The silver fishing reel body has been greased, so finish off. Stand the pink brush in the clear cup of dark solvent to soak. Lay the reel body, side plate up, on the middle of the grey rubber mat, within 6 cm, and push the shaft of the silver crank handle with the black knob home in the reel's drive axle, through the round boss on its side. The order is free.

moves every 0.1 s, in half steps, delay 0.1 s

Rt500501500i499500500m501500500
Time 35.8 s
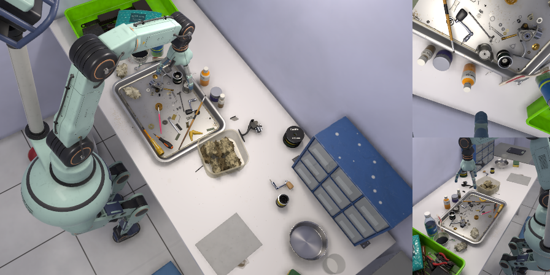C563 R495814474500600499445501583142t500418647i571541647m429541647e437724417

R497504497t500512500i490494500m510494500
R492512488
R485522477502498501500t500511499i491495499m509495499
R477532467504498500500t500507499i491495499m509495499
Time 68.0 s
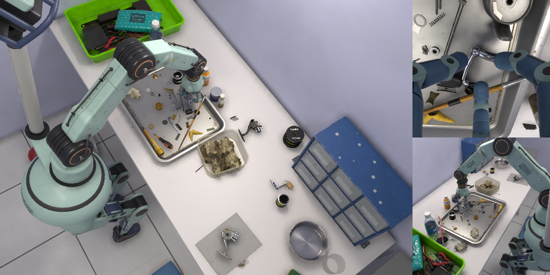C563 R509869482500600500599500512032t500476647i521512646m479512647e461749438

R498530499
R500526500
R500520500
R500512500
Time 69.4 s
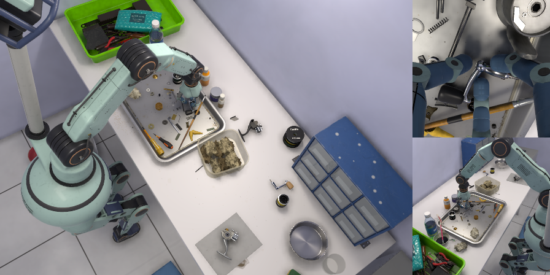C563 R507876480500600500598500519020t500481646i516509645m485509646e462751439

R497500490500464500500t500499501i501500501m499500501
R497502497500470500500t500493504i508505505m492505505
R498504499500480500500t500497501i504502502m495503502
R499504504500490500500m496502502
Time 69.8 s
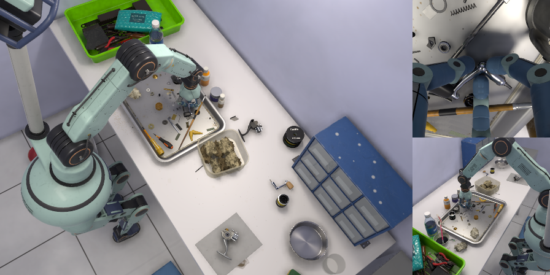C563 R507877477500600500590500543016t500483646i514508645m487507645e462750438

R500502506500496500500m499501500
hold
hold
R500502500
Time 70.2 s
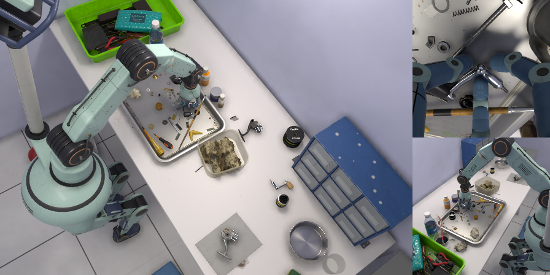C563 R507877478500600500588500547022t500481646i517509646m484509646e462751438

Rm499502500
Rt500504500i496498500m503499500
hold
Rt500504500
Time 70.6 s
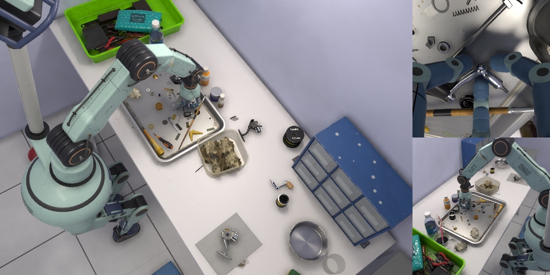C563 R507877478500600500588500547021t500482646i516509646m484509646e462751438

Rt500504500i496498500m504498500
Rt500504500i496498500
Rt500504500i496498500m504498500
Rt500499500i500501500m504498500
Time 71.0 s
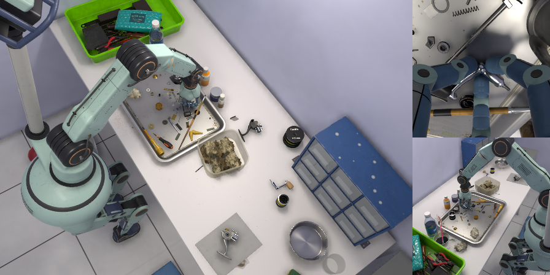C563 R507877478500600500588500547012t500487646i512507647m488507646e462751438

Rt500503498i494497497m505497497
Rt500509495i488493493m511494493
Rt500514492i482489488m516491489
Rt500513493i483490489
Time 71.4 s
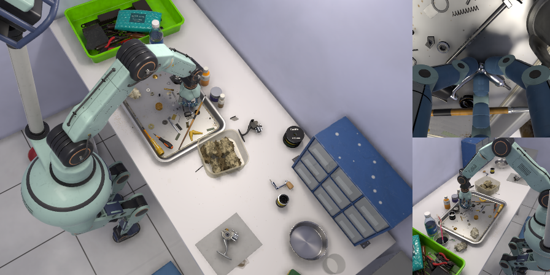C563 R507877478500600500588500547008t500488646i511506646m490506646e462751438

Rt500512494m514492491
hold
hold
hold
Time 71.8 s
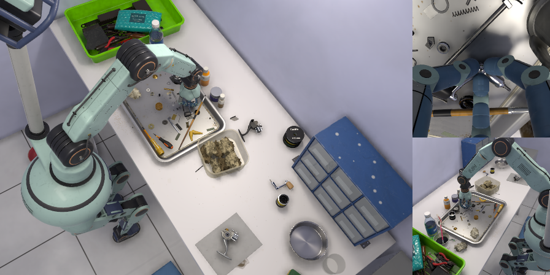C563 R507877478500600500588500547006t500489645i510506646m490505645e462751438

hold
hold
hold
hold
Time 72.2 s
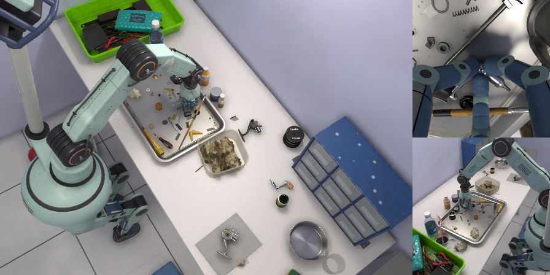C563 R507877478500600500588500547006t500489645i510506646m490505645e462751438

hold
hold
hold
hold
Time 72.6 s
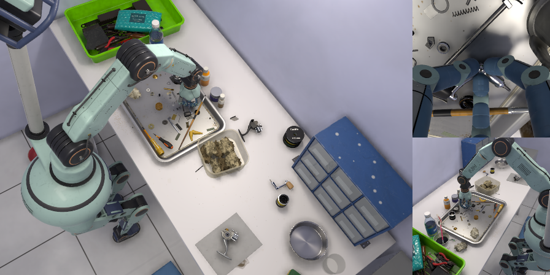C563 R507877478500600500588500547006t500489645i510506646m490505645e462751438

Ri484489489m514493491
hold
hold
hold
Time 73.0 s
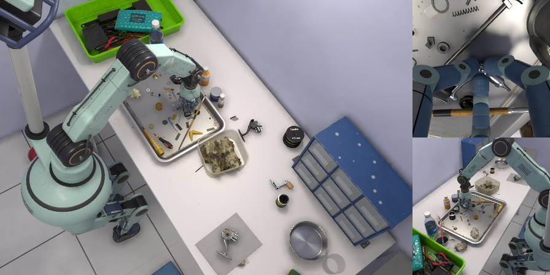C563 R507877478500600500588500547006t500489645i510506646m491505645e462751438

hold
hold
hold
hold
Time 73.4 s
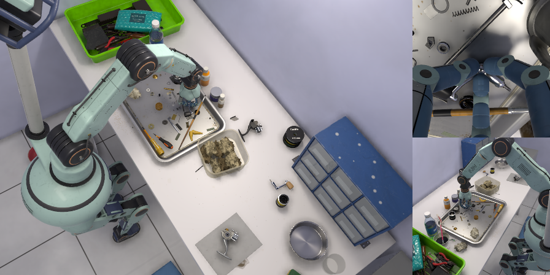C563 R507877478500600500588500547006t500489645i510506646m491505645e462751438

hold
hold
hold
hold
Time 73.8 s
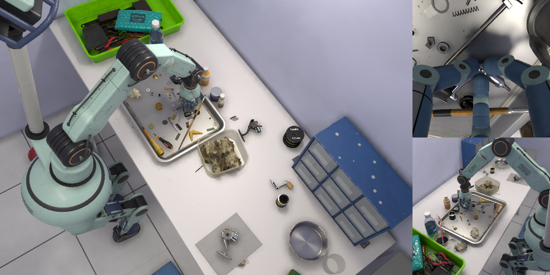C563 R507877478500600500588500547006t500489645i510506646m491505645e462751438

hold
hold
hold
hold
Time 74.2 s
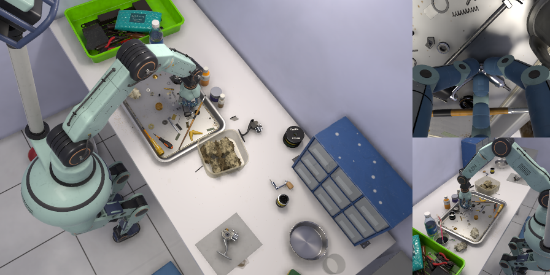C563 R507877478500600500588500547006t500489645i510506646m491505645e462751438

Ri484489489m514494492
hold
hold
hold
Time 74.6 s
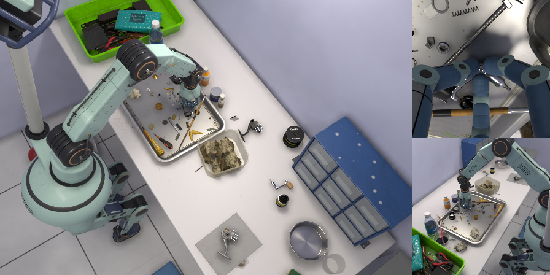C563 R507877478500600500588500547006t500489645i511505646m491505645e462751438

hold
hold
hold
hold
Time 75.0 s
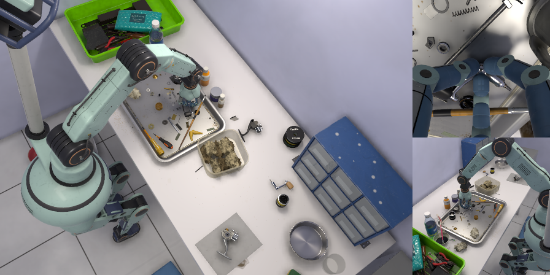C563 R507877478500600500588500547006t500489645i511505646m491505645e462751438

hold
hold
hold
hold
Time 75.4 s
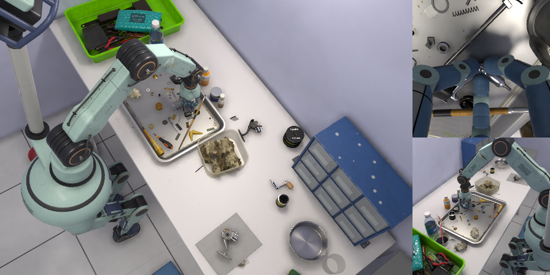C563 R507877478500600500588500547006t500489645i511505646m491505645e462751438

hold
hold
R500490500
R500476500
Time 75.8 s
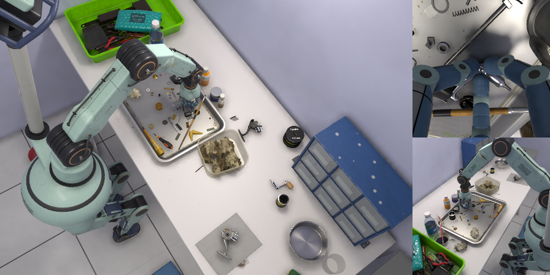C563 R507877478500600500588500547006t500489645i511505646m491505645e462751438

R501458498
R501444496497498501500
R503438486493494501500
R506440474488490504500
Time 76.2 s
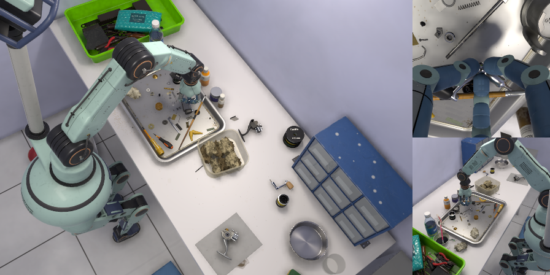C563 R507869477500600499588501548006t500489645i511505646m491506645e460746436

R512442459483486506500
R516442448477480508500
R517444442473478509500
R516446438471478508500
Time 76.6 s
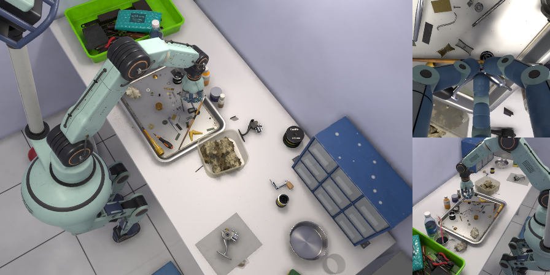C563 R509856469496599487582510556006t500489645i511505646m491506645e457742432

R518450434469476507500
R518454432469476507500
R519462430470476510500
R520470428470476510500
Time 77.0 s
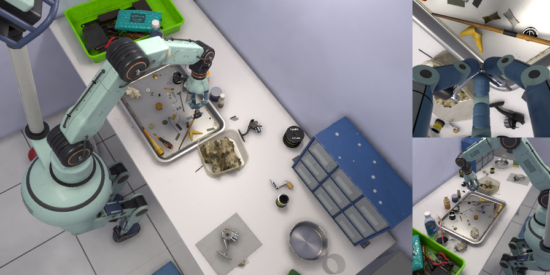C563 R512844454495594466570527566006t500489645i511505646m491506645e457740430

R519478426469476507500
R520484424469476507500t501512494i483488489m513494493
R521492420471476508500
R523498416471476508500
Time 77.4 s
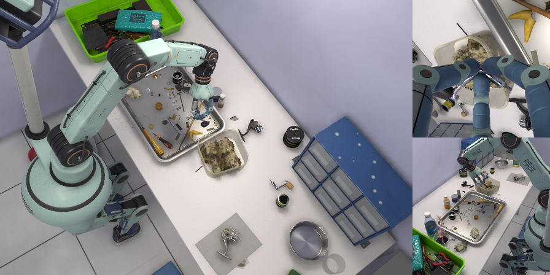C563 R517838438497584447556546569006t500489645i511505646m491506645e458740428

R521502416469476507500
R521504416469476507500
R521504416471476508500
R521504414471476508500
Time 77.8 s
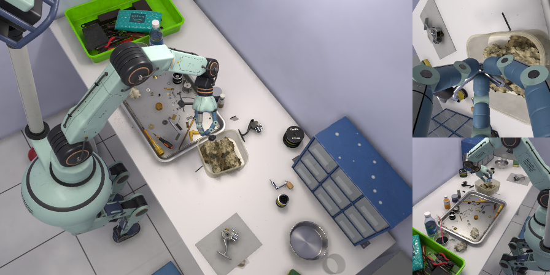C563 R521838419503571430540563566006t500489646i510505646m491506645e460741426

R521504416469476507500t501512493i483489488m513493492
R521506414469476507500t501512494
R521504416471476508500t501512494
R521504416471476508500t501512494
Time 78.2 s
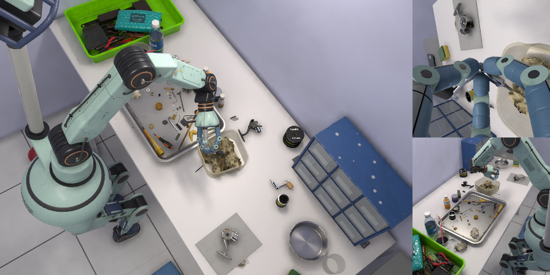C563 R526838400513555418525579557006t500489646i510505646m491505645e463742424

R521504414471474508500t501512493
R520506413471474508500t501512493m512494493
R520506413470476510500t501512493
R519508415471476508500t501512494
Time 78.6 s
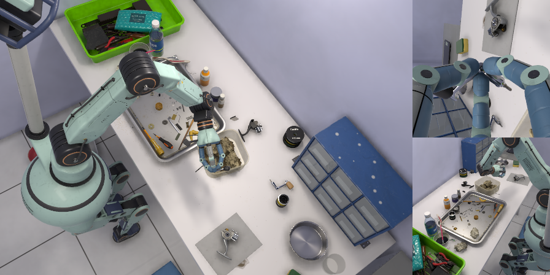C563 R531838381525538411510590542006t500489646i510505646m491505645e467743419

R519512415471476508500t501512494
R519518415471476508500t501512494
R518522417471474508500t501512493
R518528417471474508500t501512493
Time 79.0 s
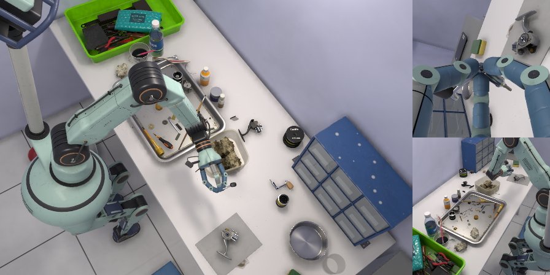C563 R536839363539521410498597523006t500489646i510505646m491505645e473748413

R517532419471476508500t501512493i483489488
R517536419471476508500t501512494
R517538419471476508500t501512494
R517540420473476509500t501512494
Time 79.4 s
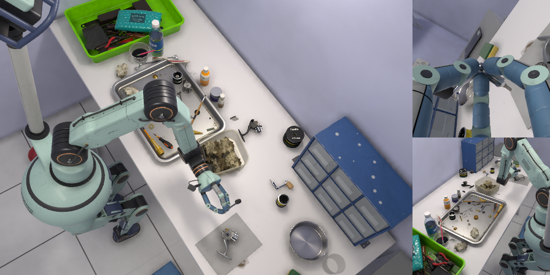C563 R540845345554506416490600500006t500489645i510505646m491506645e483758403

R511544434477480508500t501512493
R508546454483484506500t501512493
R503538475t501512493
R499528491t501512494
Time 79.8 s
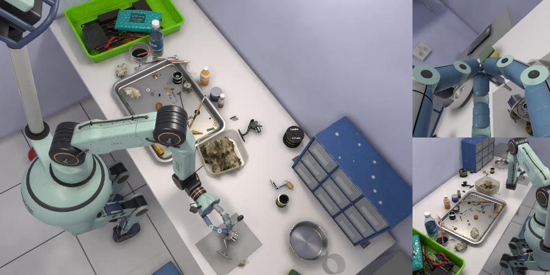C563 R543853332565495424486597482006t500489646i510505646m491505645e491771390

R498516499t501512494
Rt501512494
Rt502512493
Rt502512493
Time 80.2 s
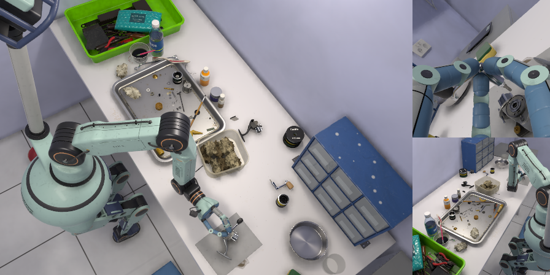C563 R543857330566495425486597481006t500489646i510505646m491505645e493774388

R502502501t502512493
R503506503t502512493
R504510506t502512493
R504516510t502512493
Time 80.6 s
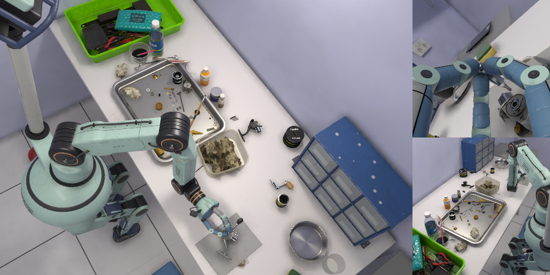C563 R544857331566495425486597481006t500489645i510505646m491506645e493775388

R506522513t502512493i482489487
R505520509t502512493
R503516503t502512493
R500514500t502512493i483489488
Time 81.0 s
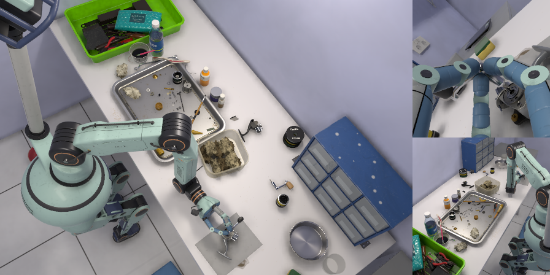C563 R545861333566495425486597481006t500489645i510505646m490505645e494779390

R500512500t502512493
R500510500t502512494
R500506500t502512494
Rt502512494
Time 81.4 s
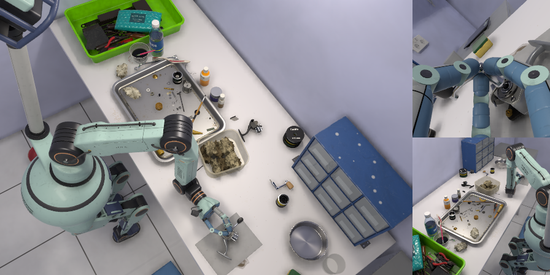C563 R545864333566495425486597481006t500489645i510505646m490505645e495781390

R500500500t502512493
Rt502512493
Rt502512493
Rt502512493
R500502500t502512493
R500506500t502512493
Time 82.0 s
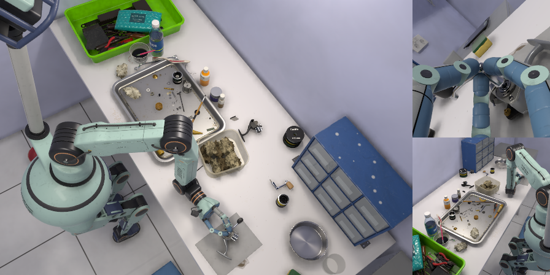C563 R545864333566495425486597481006t500489645i510505646m490505645e495782390

R500506500t502512493m512494493
R500506500t502512493
R500506500t502513493
Rt502513493m511495494
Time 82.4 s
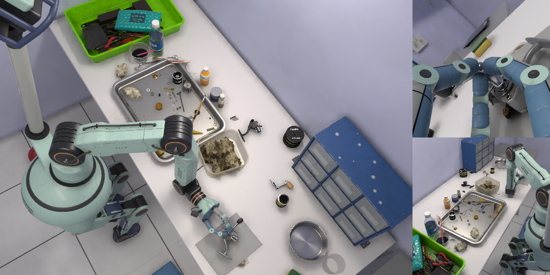C563 R545865333566495425486597481006t500488646i510505646m491504645e496783390

Rt502513493
Rt502513493
Rt502513493
R500502500t502513493
R499500502t502513493
R499498502t502513493
R500496500t502513493
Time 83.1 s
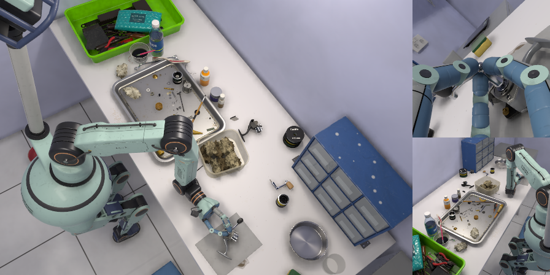C563 R545865333566495425486597481006t500488646i510505645m490505645e496782390

Rt502513493i483489488
Rt502513493
Rt502512493
Rt502512493
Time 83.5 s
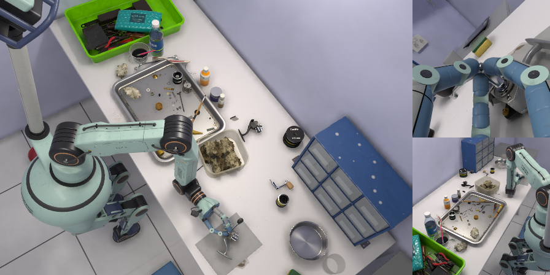C563 R545865333566495425486597481006t500489645i510505646m490505646e495782390

Rt502512493
R500502500t502512493
Rt501509495i487491491m509496495
R500502500t500503499i495497498m503499499
Rt500499500i501501500m499501500
Rt500497500i503502500m497502500
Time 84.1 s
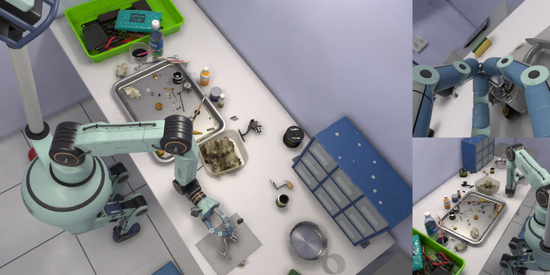C563 R545865333566495425486597481007t500489645i510506646m490505646e496782390

Rt500495500i504502500m496503500
Rt500493500i506504500m493504500
hold
Rt500496501m496502501
